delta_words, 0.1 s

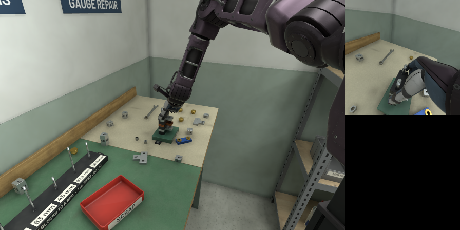R -27 385 739, -45 88 15, 31 0 95, 50, tips 13 -4 105, 13 80 106, 5 37 62, -9 34 55, -18 32 50. Base. Camera 1344, 1 47 88, 100 -2 0

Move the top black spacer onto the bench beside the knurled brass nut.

R right 1 down 1 away 1 tipaway 0 close 5t500504500i500500499m500500500r500500500l500500500 B500500500
